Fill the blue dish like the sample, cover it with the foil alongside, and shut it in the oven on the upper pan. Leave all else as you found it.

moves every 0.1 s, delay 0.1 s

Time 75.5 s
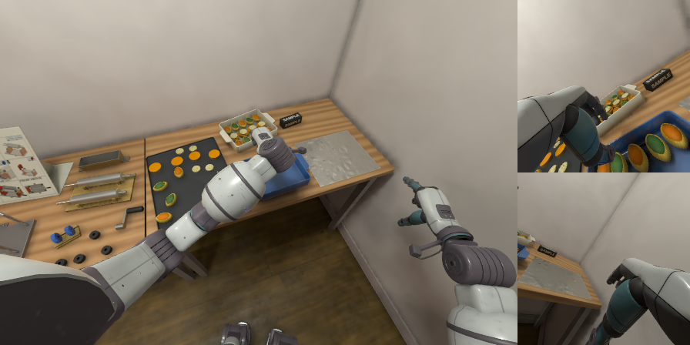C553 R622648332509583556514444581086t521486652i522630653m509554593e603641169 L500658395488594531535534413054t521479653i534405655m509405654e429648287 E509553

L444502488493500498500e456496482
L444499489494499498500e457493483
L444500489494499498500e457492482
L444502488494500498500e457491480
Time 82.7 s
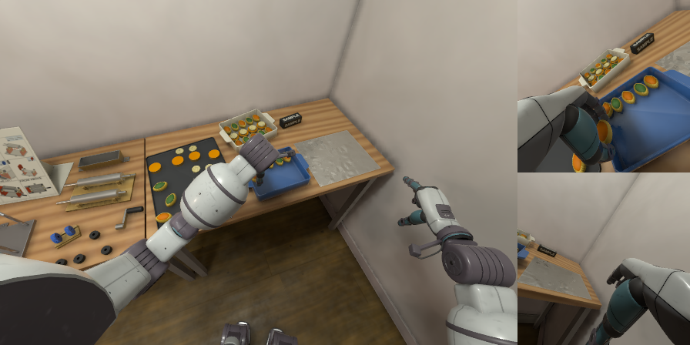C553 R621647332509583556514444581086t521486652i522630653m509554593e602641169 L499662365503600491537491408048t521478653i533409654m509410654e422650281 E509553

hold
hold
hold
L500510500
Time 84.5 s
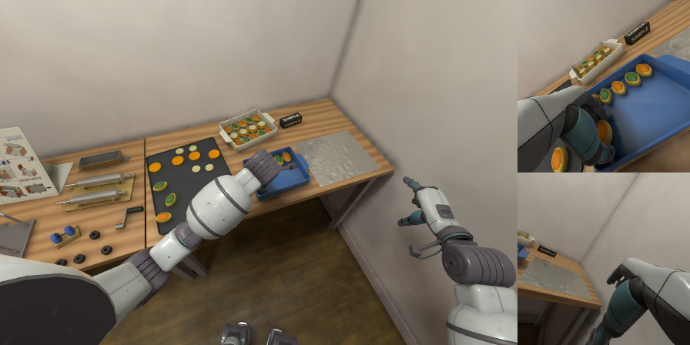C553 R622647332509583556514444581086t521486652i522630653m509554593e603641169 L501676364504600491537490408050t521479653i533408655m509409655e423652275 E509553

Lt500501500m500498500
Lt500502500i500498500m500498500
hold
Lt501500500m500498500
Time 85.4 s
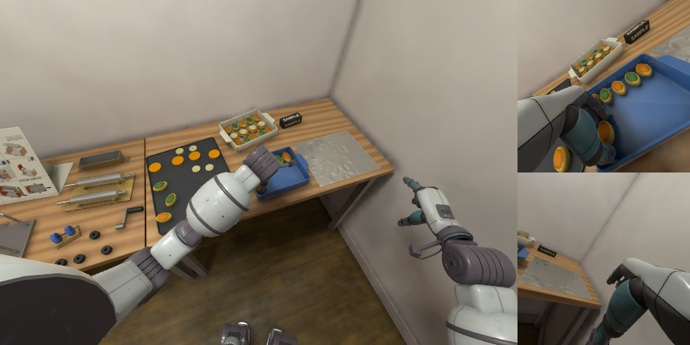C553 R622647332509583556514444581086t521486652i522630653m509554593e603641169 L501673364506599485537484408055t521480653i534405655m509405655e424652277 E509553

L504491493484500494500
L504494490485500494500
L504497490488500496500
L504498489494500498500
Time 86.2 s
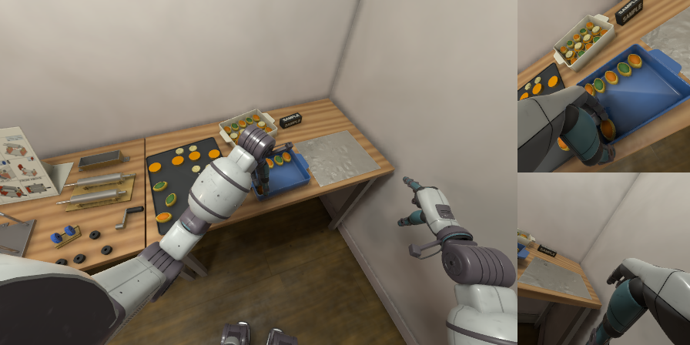C553 R622648332509583556514444581086t521486652i522630653m509554593e603641169 L504668357516590460534457416054t521480653i534405655m509405655e432652280 E509553

L492475501501503500500e456473536
L476475502502508499500e453477521
L462481502504512498500e452484501
L453490500505516498500e445486488
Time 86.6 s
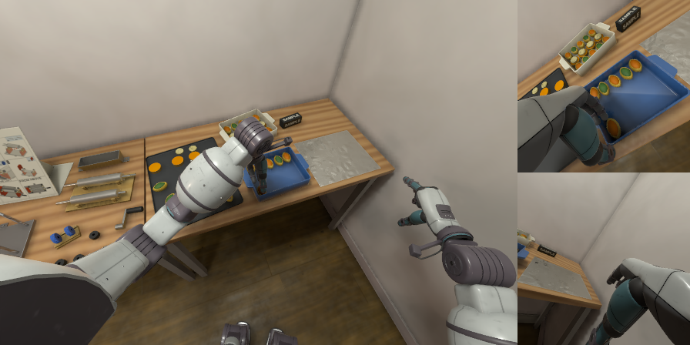C553 R621648332509583556514444581086t521486652i522630653m509554593e603641169 L500660356514591461530459414054t521480653i534405655m509405655e417644290 E509553

L449498500506517498500
L447500502506518497500
L447501502506518497500
L448501502506517498500
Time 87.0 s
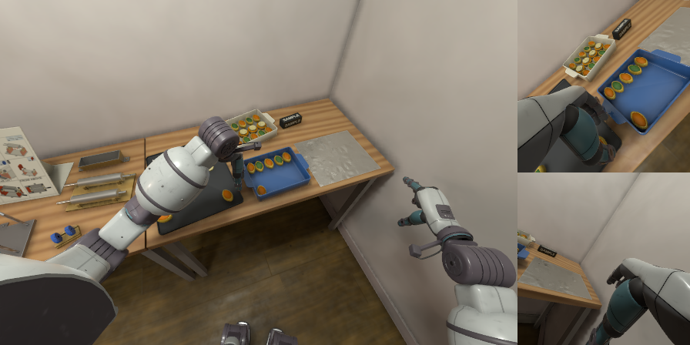C553 R622648332509583556514444581086t521486652i522630653m509554593e603641169 L480658357508594466507466406054t521480653i534405655m509405655e394637283 E509553

L448501502506517498500
L448500502506517498500
L447500501506517498500
L447501501506517498500
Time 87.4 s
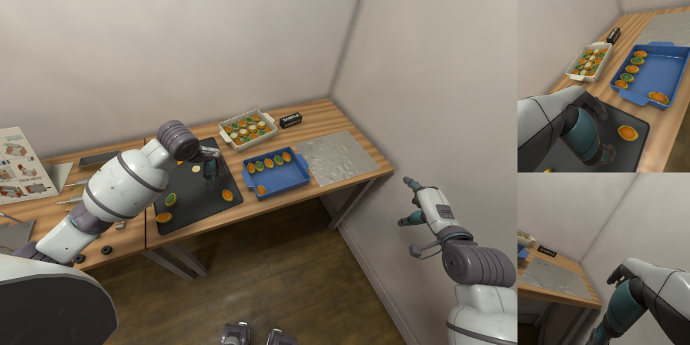C553 R622647332509583556514444581086t521486652i522630653m509554593e603641169 L458658358502596473481474405054t521480653i534405655m509405655e371626271 E509553

L448502501506517497500
L448502502506517497500
L447501502506517498500
L447501501507517498500
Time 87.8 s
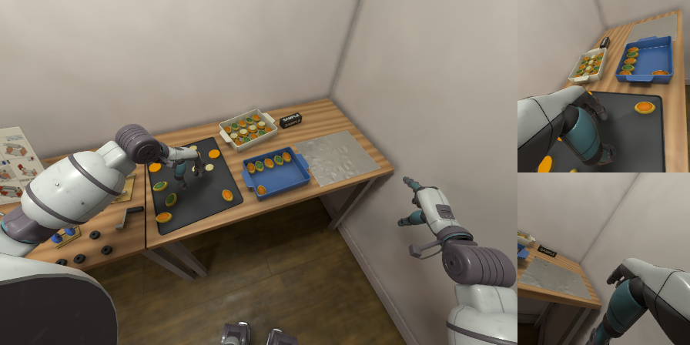C553 R622647332509583556514444581086t521486652i522630653m509554593e603641169 L436658359500598482457483411054t521480653i534405655m509405655e352609258 E509553

L448503501507517498500
L449506501506517498500
L451511502506517498500
L455517501506517498500
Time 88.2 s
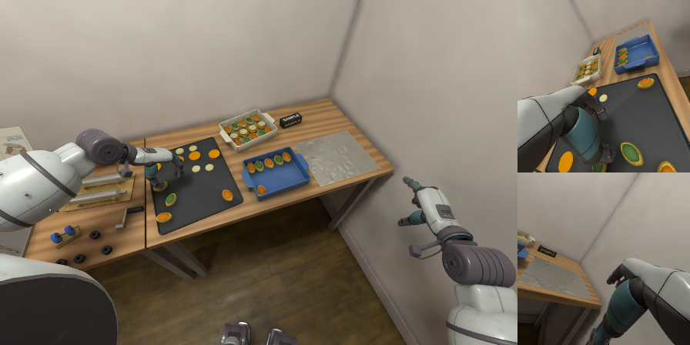C553 R622647332509583556514444581086t521486652i522630653m509554593e603641169 L414659360499600492436493424054t521480653i534405655m509405655e339590249 E509553

L463519501505514499500
L473516500503511500500
L484511500502507500500
hold
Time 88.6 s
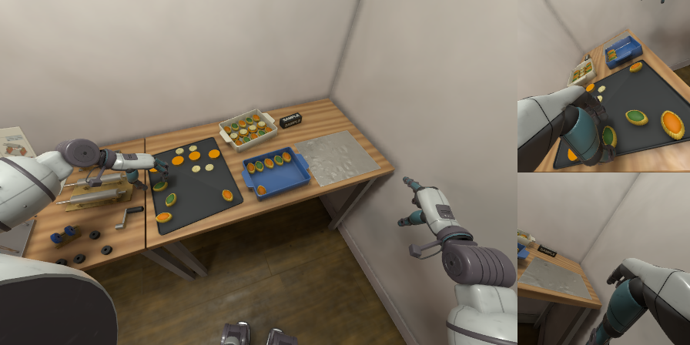C553 R622647332509583556514444581086t521486652i522630653m509554593e603641169 L398666360500600499421500438054t521480653i534405655m509405655e338587245 E509553

L499501500
hold
hold
L505506503500502500500t500503500i500497500m500497500
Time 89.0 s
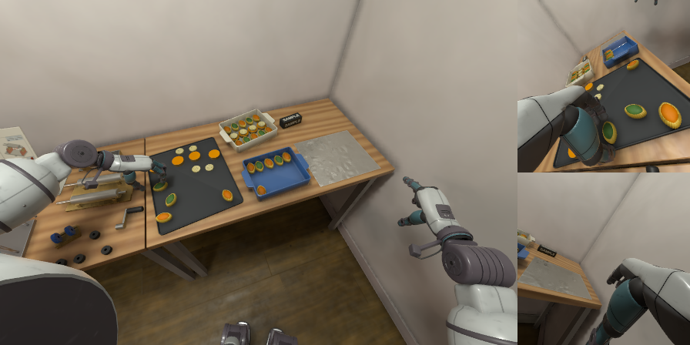C553 R622647332509583556514444581086t521486652i522630653m509554593e603641169 L396667360500600500420500441054t521480653i534405655m509405655e338588244 E509553

L509511506500504500500t500504500i500496500m500496500
L508515505
L504515503500501500500
L503513502
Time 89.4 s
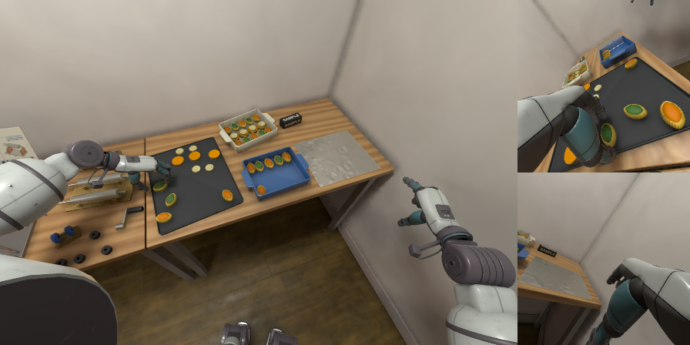C553 R622648332509583556514444581086t521486652i522630653m509554593e603641169 L399671362500600500418500443061t521483653i534401655m509401655e340592247 E509553

L504510503
L507506505
L509503506
L508503506
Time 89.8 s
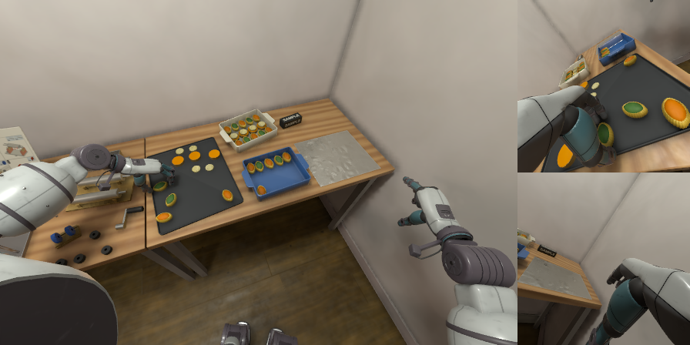C553 R622647332509583556514444581086t521486652i522630653m509554593e603641169 L401676363500600500417500444062t521483653i534401655m509401655e342597248 E509553

L507506504
L504505502
hold
hold
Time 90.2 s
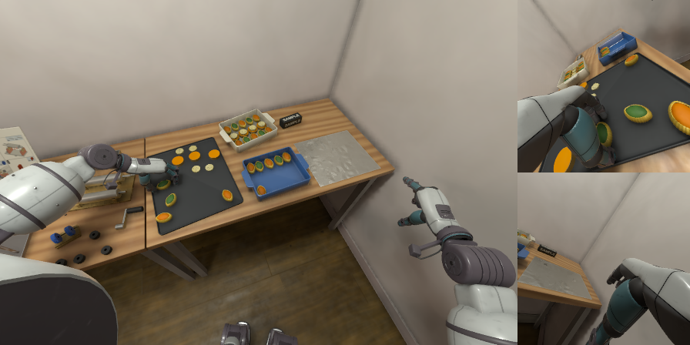C553 R622648332509583556514444581086t521486652i522630653m509554593e603641169 L403677365500600500417500444063t521484653i534401655m509401655e344599250 E509553

hold
Lt500497500i500502500m500502500
Lt500494500i500505500m500505500
Lt500494500i500505500m500505500
Lt500495500i500505500m500505500
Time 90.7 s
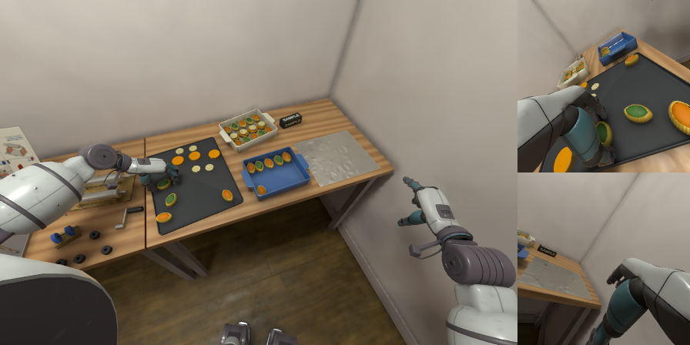C553 R622648332509583556514444581086t521486652i522630653m509554593e603641169 L403677365500600500417500444058t521481653i534403655m509403655e344599250 E509553

Lt500496500i500506500m500505500
Lt500501500i500506500m500501500
Li500506500
Lt500499500i500501500m500501500
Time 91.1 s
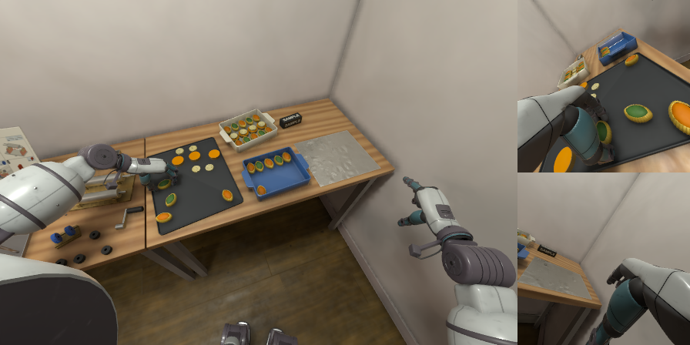C553 R622648332509583556514444581086t521486652i522630653m509554593e603641169 L403677365500600500417500444050t522479654i534410655m509407655e344599250 E509553

Lt500494499i500501499m500503499
Lt500492499i500501499m500504499
L500498500i500503499
L500487500t500495500
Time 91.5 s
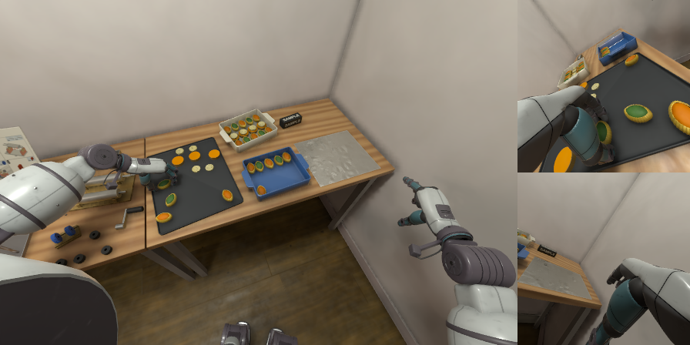C553 R622648332509583556514444581086t521486652i522630653m509554593e603641169 L403677365500600500417500444048t521478653i534411654m509408655e344599250 E509553

L501474500
L504463500500499500500
L511459500500496500500
L527468500499490500500
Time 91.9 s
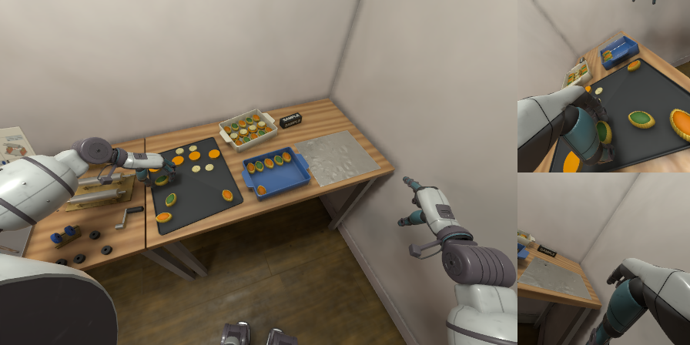C553 R622647332509583556514444581086t521486652i522630653m509554593e603641169 L404666365500600500418500442048t521478654i534412654m509408655e340591250 E509553

L543481501498485500500e504507508
L552493501498482500500e514526510
L555497502499481501500e522538511
L555499502499480501500e529545512
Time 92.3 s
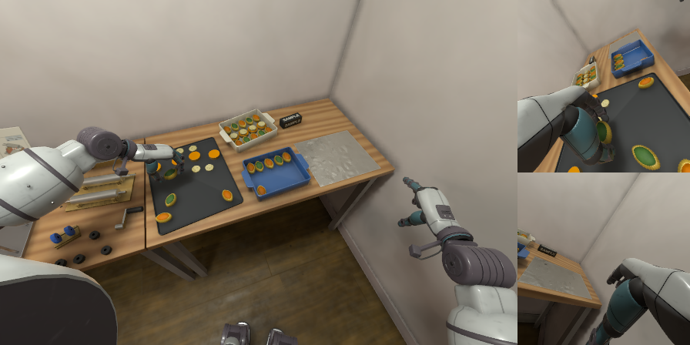C553 R621648332509583555514444582086t521486652i522630653m509554593e603641169 L419659365500600498430498428048t521478654i534412654m509408655e342595253 E509553

L555500501499480500500e536550514
L555500501499480500500e541552516
L555500502499481500500t501494499e547551519
L555500502499481500500
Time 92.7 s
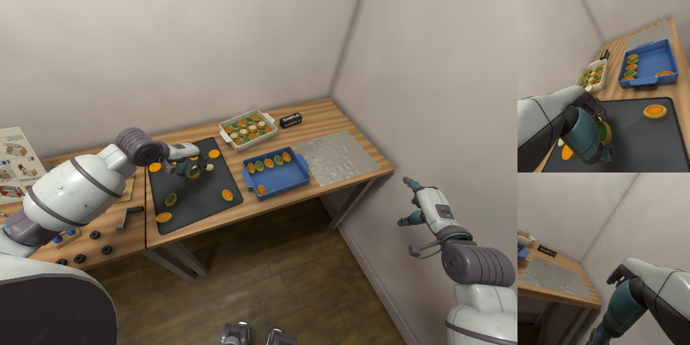C553 R622648332509583555514444582086t521486652i522630653m509554593e603641169 L442659366500600496454496412048t521478654i534412654m509408655e357615259 E509553

L556499502499480501500
L556500501498480501500
L556500501498481501500
L555501501499481501500
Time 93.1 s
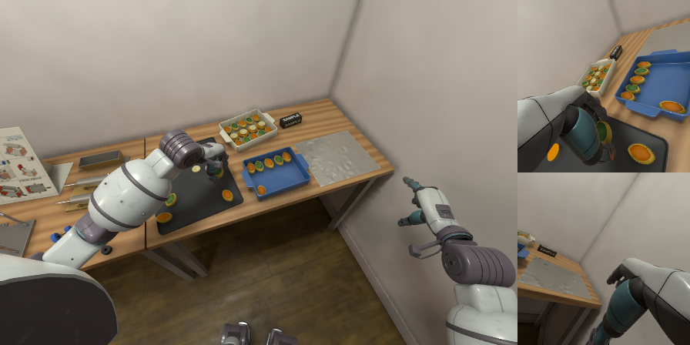C553 R622647332510583555514444581086t521486652i522630653m509554593e603641169 L465658367501600494481494402048t522478653i534412654m509408655e380634269 E509553

L555501501499481501500
L555501501498481501500
L555502501498481501500
L553507501498481501500
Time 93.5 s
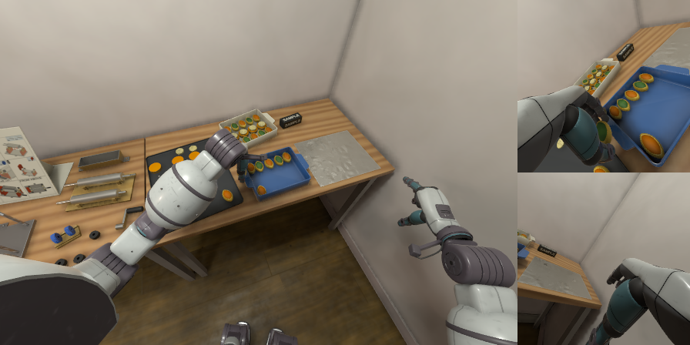C553 R622647332510583556514444581086t521486652i522630653m509554593e603641169 L488658368503600492509492401048t522478653i534412654m509408655e407646278 E509553

L549511500498483501500e559509513
L538512500498486501500
L525510500499490501500
L512506500
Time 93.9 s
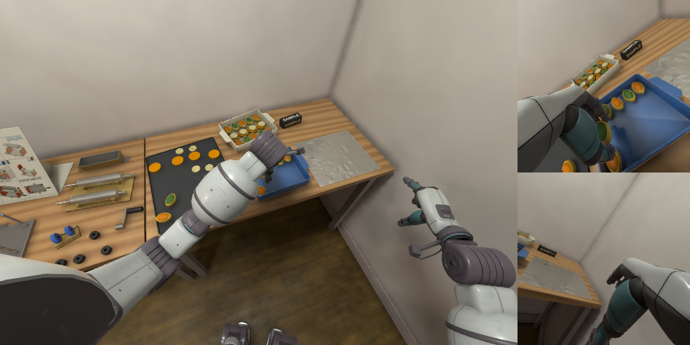C553 R621648332509583555514444582086t521486652i522630653m509554593e602641169 L508661368504599491533490406048t522478653i534412654m509408655e431650283 E509553

hold
hold
hold
L501511500
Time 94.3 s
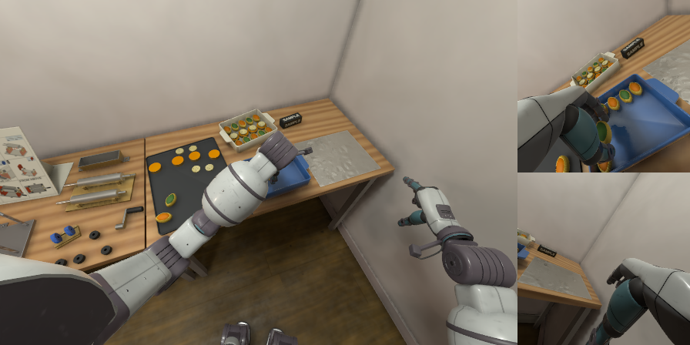C553 R622647332509583556514444581086t521486652i522630653m509554593e603641169 L511663368504599491537490408048t522478653i534412654m509408655e436651283 E509553

L501520499
L500524499
L499521500
L500519500
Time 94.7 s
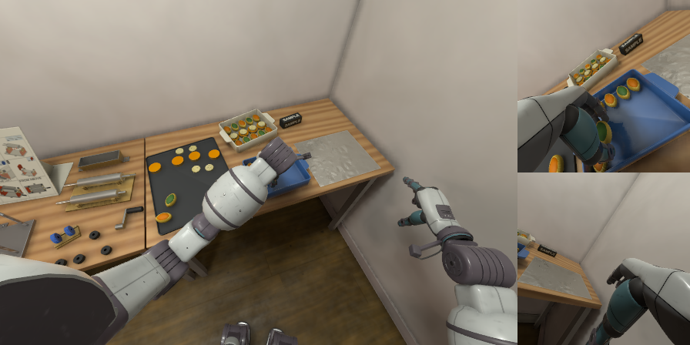C553 R621647332509583556514444581086t521486652i522630653m509554593e603641169 L511669368504599491537490408048t522478653i534412654m509408655e435652281 E509553

L500515500
L500509500
hold
hold
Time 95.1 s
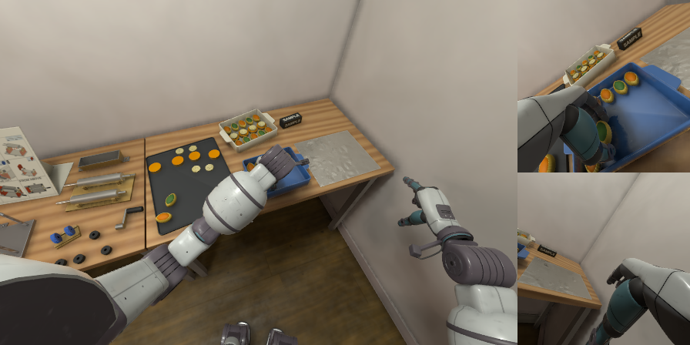C553 R622647332509583556514444581086t521486652i522630653m509554593e603641169 L511675368504599491537490408048t522478653i534412654m509408655e434653278 E509553

hold
Lt500497500i500501500m500502500
Lt500499500i500501500m500501500
Lt500501500i500499500m500499500
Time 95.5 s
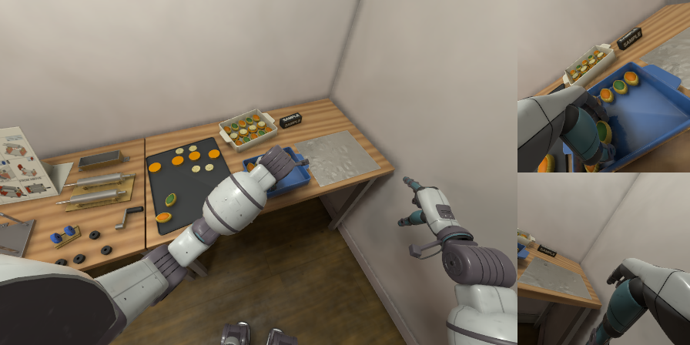C553 R622647332509583556514444581086t521486652i522630653m509554593e603641169 L511676368504599491537490408048t522478653i534411654m509408655e434653278 E509553

hold
Lt500501500i500498500m500499500
Lt500501500m500498500
Lt500502500i500498500m500497500
Lm500498500
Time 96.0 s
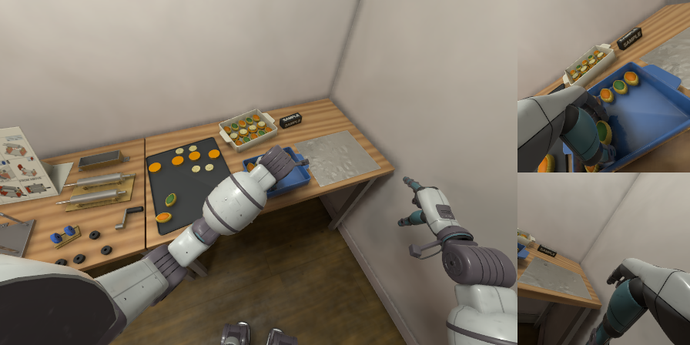C553 R622647332509583556514444581086t521486652i522630653m509554593e603641169 L511676368504599491537490408052t522480653i534409654m509405655e434653278 E509553

Lt500501500i500497500
Lt500499500i500497500m500501500
L500495500497500499500e501497506
L500487500491500497500i499498500e502494515
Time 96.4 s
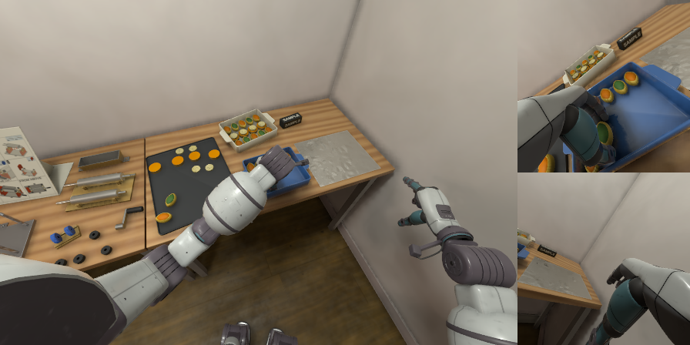C553 R622647332509583556514444581086t521486652i522630653m509554593e603641169 L511675368504599489537488408055t522480653i534406654m509405655e435653279 E509553

L501483500487500495500t500499500e501490523
L502487496485500494500e502491520
L503491493484500494500e503492516
L504494491484500494500e501492515
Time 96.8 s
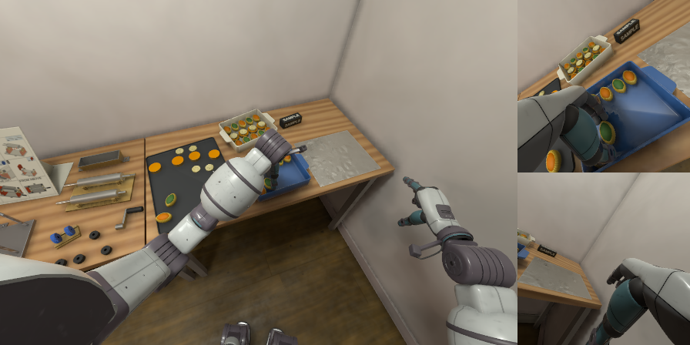C553 R622647332509583556514444581086t521486652i522630653m509554593e603641169 L512670366511596473536470411055t522480653i533405654m509405655e435650285 E509553

L504496490488500495500e498494511
L504498490
L503500490
L503499493
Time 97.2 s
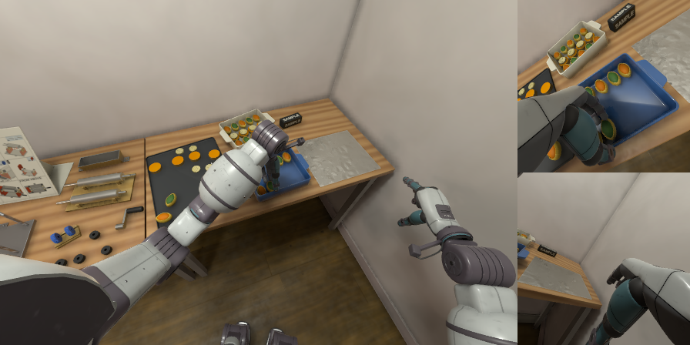C553 R622648332509583556514444582086t521486652i522630653m509554593e603641169 L514668361517590460534457416055t522480653i533405654m509405655e435648289 E509553

L501493497
L501482500e495492514
L492475498502499501500e472481526
L478475494505496503500e447470532
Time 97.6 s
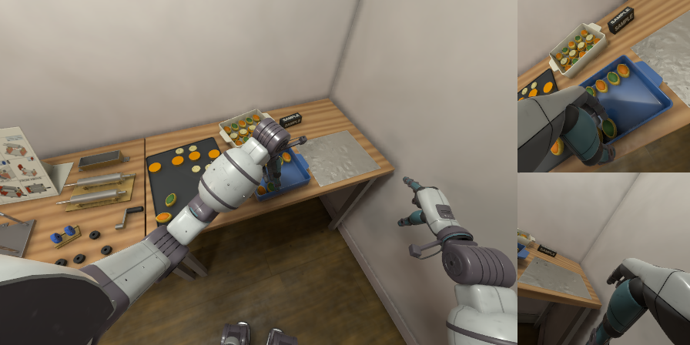C553 R621647332509583556514444581086t521486652i522630653m509554593e603641169 L514663360517590461534457416055t522480653i533404654m509405655e434647290 E509553

L463482490508493505500e436469522
L453492486510491507500e439477504
L449502484512491507500e445487488
L449508484513490508500e451493478
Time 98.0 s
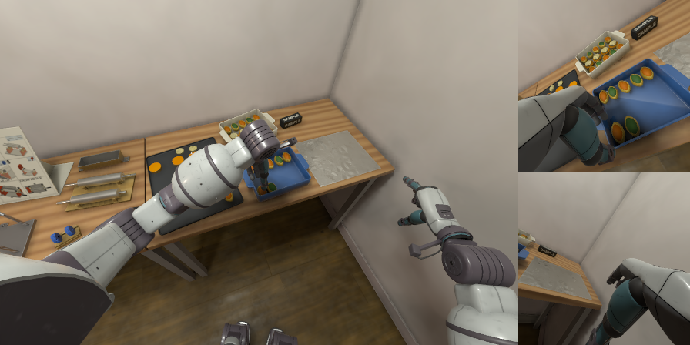C553 R622648332509583556514444581086t521486652i522630653m509554593e603641169 L499658356512596475546472416055t522480653i533404654m509405655e412637298 E509553

L452512485512490508500e458495474
L457516487512491508500e464495474
L464520489510492507500e471497476
L474517492508494505500e480498482
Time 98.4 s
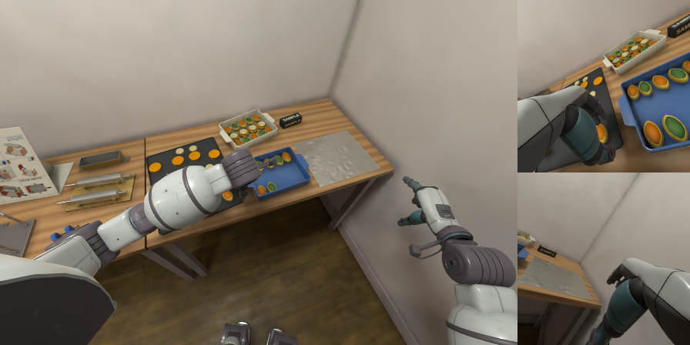C553 R622648332509583556514444581086t521486652i522630653m509554593e603641169 L479664351504600494559493419055t522480653i533404654m509405655e393634288 E509553

L485510495505496503500
L494505498
L499501500
hold
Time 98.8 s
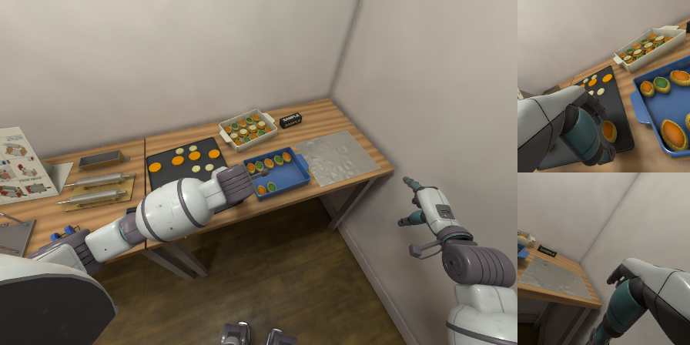C553 R622647332509583556514444581086t521486652i522630653m509554593e603641169 L473667349500600500563500422055t522480653i533404654m509405655e387633282 E509553

hold
L497505504t500503500i500497500m500496500
L494511508t500504500i500496500
L494514507
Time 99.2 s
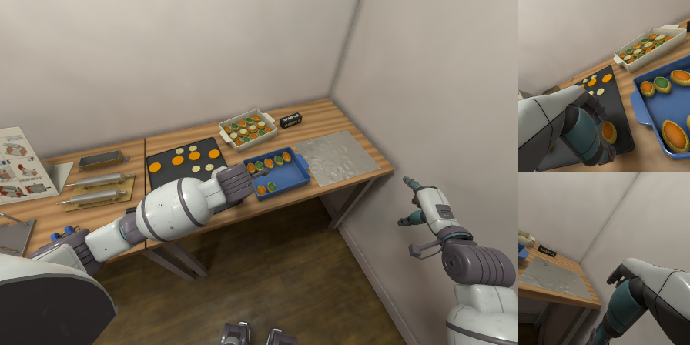C553 R622648332509583556514444581086t521486652i522630653m509554593e603641169 L472669351500600500563500422059t521482653i533402654m510402655e386633282 E509553

L496514504
L498513502
L498512503
L496507506
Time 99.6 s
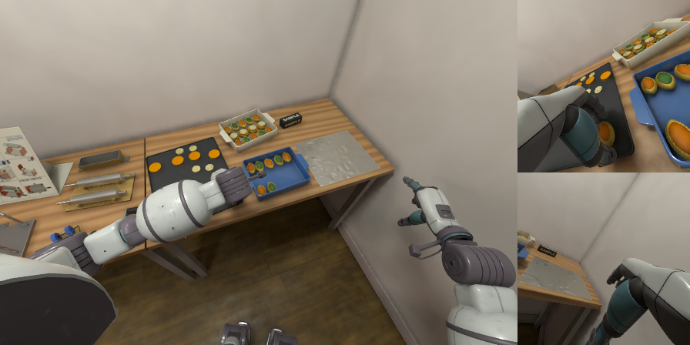C553 R622648332509583556514444581086t521486652i522630653m509554593e603641169 L471674352500600500563500422062t521483653i533401654m510401655e386633280 E509553

L494503508
L494503508
L495506505
L497505502e497497501
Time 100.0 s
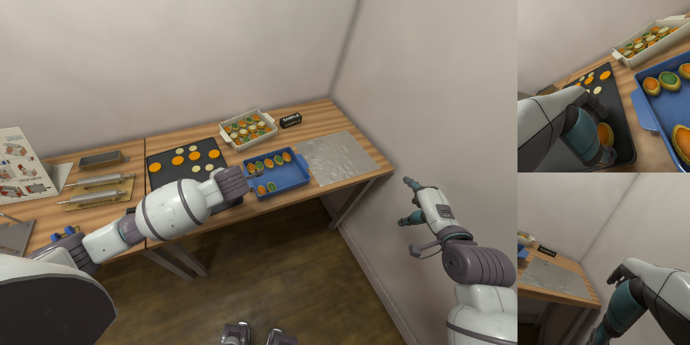C553 R622647332509583556514444581086t521486652i522630653m509554593e603641169 L469676355500600500563500422062t521483653i533401654m510401655e385633280 E509553

hold
hold
hold
hold
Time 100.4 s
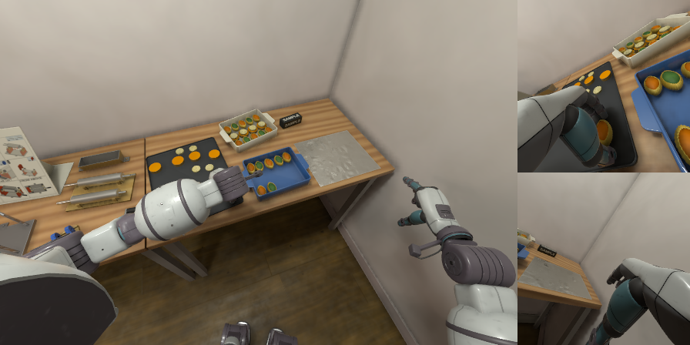C553 R622648332509583556514444581086t521486652i522630653m509554593e603641169 L468677355500600500563500422062t521483653i533401654m510401655e384632280 E509553

Lt500497500i500502500m500503499
Lt500494500i500505500m500506499
Lt500494500
Lt500495500i500505500m500505500
Lt500496500i500505500m500504500
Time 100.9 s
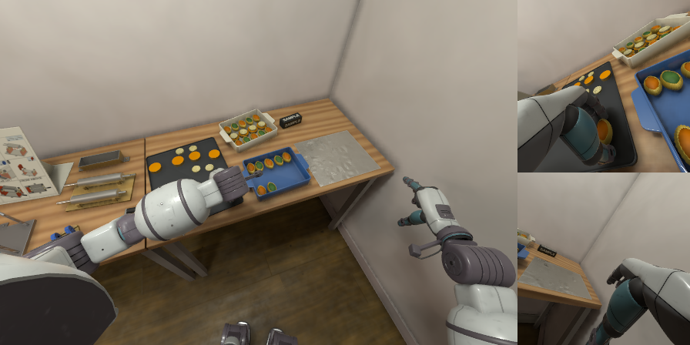C553 R622648332509583556514444581086t521486652i522630653m509554593e603641169 L468677355500600500563500422053t522479653i533405655m509406654e384632280 E509553

Lt500501500i500499500m500504500
Li500499500m500504500
Lt500499500i500501500m499500500
Lt500493499i500504500m499500500
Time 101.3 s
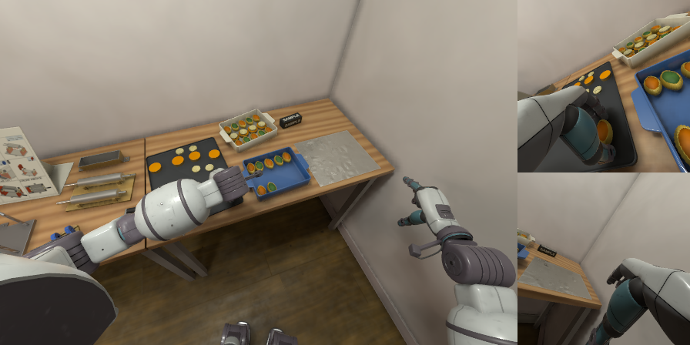C553 R622648332509583556514444581086t521486652i522630653m509554593e603641169 L468677355500600500563500422051t521479653i533405655m509410654e384632280 E509553

hold
L500498500m500502499
L500489500i500504499
L500478501
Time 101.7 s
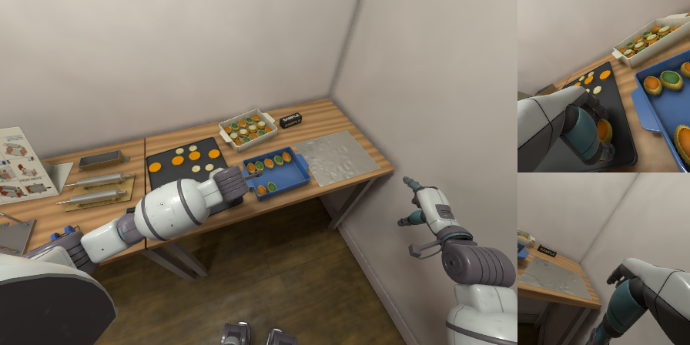C553 R622648332509583556514444581086t521486652i522630653m509554593e603641169 L468677355500600500563500422048t521476653i534407655m509410654e384632280 E509553

L502467501t501496500m500502500
L507463501499501500500e505495517
L520467506499503500500
L533476511498505500500
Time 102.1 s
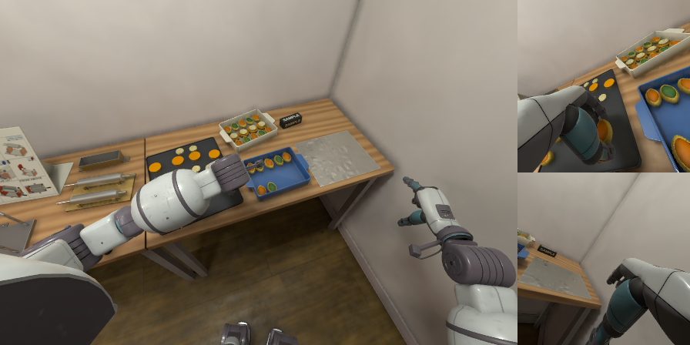C553 R622647332509583556514444581086t521486652i522630653m509554593e603641169 L472662356501600500561499421048t521477653i534408654m509411654e387631287 E509553

L543487514498507499500
L548495516498508499500e538505526
L549500516498508499500e539503525
L549499516498507498500e540502524
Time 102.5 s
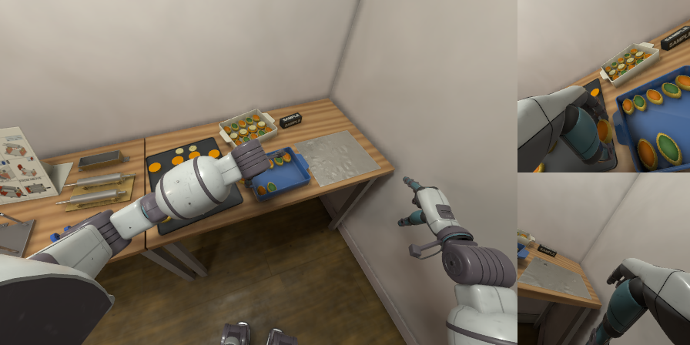C553 R621647332509583556514444581086t521486652i522630653m509554593e603641169 L488658362501600497554497416048t521477653i534408654m509411654e398632295 E509553

L549500515498507498500e539502521
L549502515498508498500e539501519
L547505515498508498500e536500516
L542508514498507498500e532499512
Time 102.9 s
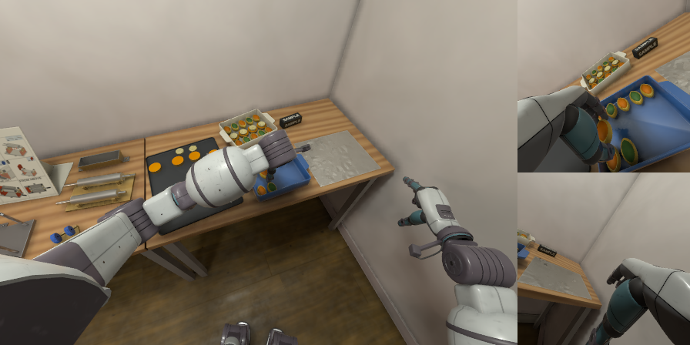C553 R621647332509583556514444581086t521486652i522630653m509554593e603641169 L509659368503600493544492411048t521477653i534408654m509411654e415633305 E509553

L532510510499505498500e524500508
L521509507500503499500
L510506503500502499500
hold
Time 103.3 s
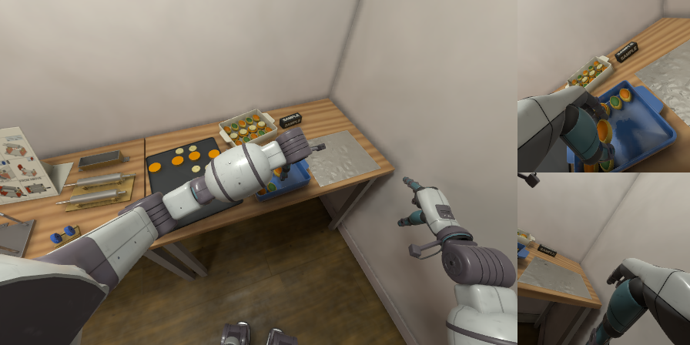C553 R621648332509583555514444582086t521486652i522630653m509554593e603641169 L521663372503599490538490408048t521477653i534408654m509411654e426633309 E509553

hold
hold
L499510499
L500520499
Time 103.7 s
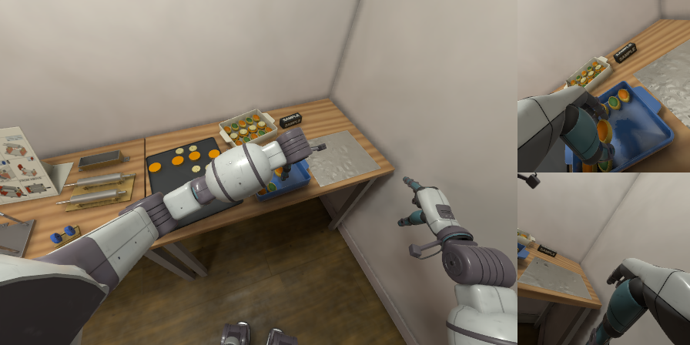C553 R622647332509583556514444581086t521486652i522630653m509554593e603641169 L522663372504599491537490408048t521477653i534408654m509411654e427633309 E509553

L500525499
L500521500
L500517500
L500515500
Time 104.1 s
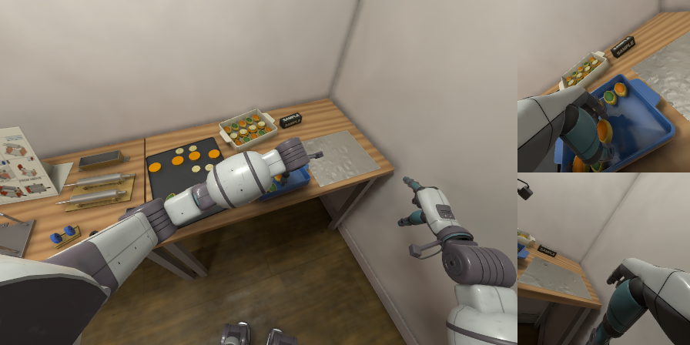C553 R622647332509583556514444581086t521486652i522630653m509554593e603641169 L522672372504599491538490408048t521477653i534408654m509411654e426636306 E509553

L500510500e498500499
hold
hold
hold
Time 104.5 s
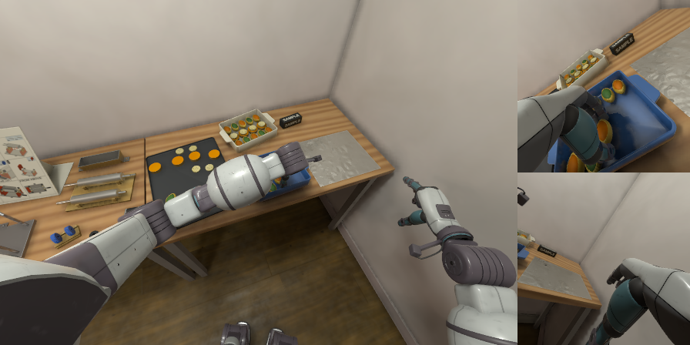C553 R622648332509583556514444581086t521486652i522630653m509554593e603641169 L522676372504599491538490408048t521477653i534408654m509411654e426636305 E509553

Lt501496500i499502500m500501500
Lt500499500i500501500m500501500
Lt500501500i500499500m500499500
hold
Lt500501500i500499500m500499500
